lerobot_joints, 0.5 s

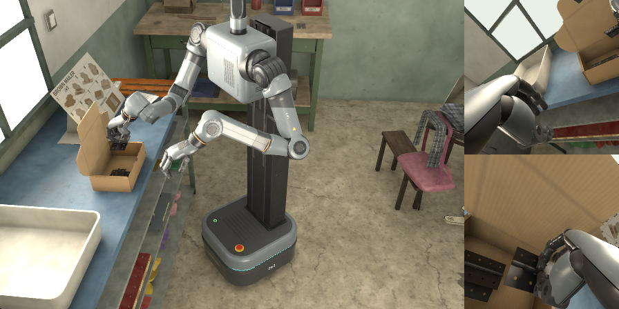R joints 26 7 -33 97 -18 -111 81, 564 -124 963, -1 -1 -100, 63 -78 0, 0, tips 17 35 108, 24 52 110, 6 45 64, -14 43 57. L joints -7 33 -8 139 23 -72 16, 490 228 1016, 21 -5 -98, -94 25 -21, 29, tips 16 -24 124, 26 -69 124, 6 -70 124, -15 -70 121. Torso joints 726. Base. Camera 951 1326 1981, -43 -67 -61, -83 56 -2
{"right_j1.pos": 25.9, "right_j2.pos": 7.2, "right_j3.pos": -33.3, "right_j4.pos": 96.6, "right_j5.pos": -17.9, "right_j6.pos": -111.3, "right_j7.pos": 81.0, "right_grip.pos": 0, "right_thumb_x.pos": 16.7, "right_thumb_y.pos": 35.5, "right_thumb_z.pos": 108.3, "right_index_x.pos": 24.4, "right_index_y.pos": 52.5, "right_index_z.pos": 110.0, "right_middle_x.pos": 5.6, "right_middle_y.pos": 45.0, "right_middle_z.pos": 63.8, "right_ring_x.pos": -13.6, "right_ring_y.pos": 43.0, "right_ring_z.pos": 56.9, "left_j1.pos": -7.4, "left_j2.pos": 32.7, "left_j3.pos": -8.5, "left_j4.pos": 139.0, "left_j5.pos": 22.7, "left_j6.pos": -72.3, "left_j7.pos": 15.6, "left_grip.pos": 30, "left_thumb_x.pos": 16.3, "left_thumb_y.pos": -24.0, "left_thumb_z.pos": 123.9, "left_index_x.pos": 25.6, "left_index_y.pos": -69.4, "left_index_z.pos": 124.5, "left_middle_x.pos": 5.6, "left_middle_y.pos": -69.6, "left_middle_z.pos": 124.1, "left_ring_x.pos": -14.6, "left_ring_y.pos": -69.8, "left_ring_z.pos": 121.1, "t1.pos": 726.3, "forward.pos": 0.0, "left.pos": 0.0, "turn_left.pos": 0.0}

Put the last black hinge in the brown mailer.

{"right_j1.pos": 36.5, "right_j2.pos": 0.5, "right_j3.pos": -35.6, "right_j4.pos": 72.9, "right_j5.pos": -14.8, "right_j6.pos": -101.1, "right_j7.pos": 89.2, "right_grip.pos": 0, "right_thumb_x.pos": 18.9, "right_thumb_y.pos": 47.5, "right_thumb_z.pos": 101.9, "right_index_x.pos": 23.4, "right_index_y.pos": 39.6, "right_index_z.pos": 100.2, "right_middle_x.pos": 5.6, "right_middle_y.pos": 45.1, "right_middle_z.pos": 63.7, "right_ring_x.pos": -13.4, "right_ring_y.pos": 42.7, "right_ring_z.pos": 57.5, "left_j1.pos": -7.4, "left_j2.pos": 32.7, "left_j3.pos": -8.5, "left_j4.pos": 139.1, "left_j5.pos": 22.7, "left_j6.pos": -72.4, "left_j7.pos": 15.6, "left_grip.pos": 31, "left_thumb_x.pos": 15.6, "left_thumb_y.pos": -23.8, "left_thumb_z.pos": 123.5, "left_index_x.pos": 26.0, "left_index_y.pos": -69.8, "left_index_z.pos": 124.5, "left_middle_x.pos": 5.6, "left_middle_y.pos": -69.6, "left_middle_z.pos": 124.2, "left_ring_x.pos": -15.0, "left_ring_y.pos": -69.7, "left_ring_z.pos": 121.1, "t1.pos": 726.1, "forward.pos": 0.0, "left.pos": 0.0, "turn_left.pos": 0.0}
